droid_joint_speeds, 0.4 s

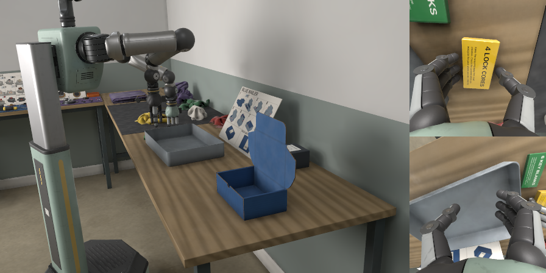R joints 95 33 -113 127 -71 -9 126, 383 -137 956, 0 0 -100, 58 82 0, 69, tips 0 -44 145, 23 42 147, 0 43 147, -23 43 147. L joints 82 -4 -123 53 -59 12 25, 595 10 838, 0 0 -100, 61 79 0, 68, tips 0 44 145, 23 -43 146, 0 -42 146, -23 -43 146. Torso joints 832. Base. Camera -654 -1717 1425, 62 73 -29, 75 -66 -5

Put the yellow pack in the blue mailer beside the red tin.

[0.00, 0.00, 0.00, 0.00, 0.00, 0.00, 0.00, 0.46, 0.000, 0.000, 0.000, 0.000, 0.000, 0.000, 0.000, 0.000, 0.000, 0.000, 0.000, 0.000, 0.00, 0.00, 0.00, 0.00, 0.00, 0.00, 0.00, 0.54, 0.000, -0.015, 0.002, 0.000, 0.015, 0.000, 0.000, 0.012, 0.000, 0.000, 0.011, 0.000, 0.000, 0.000, 0.000, 0.000]
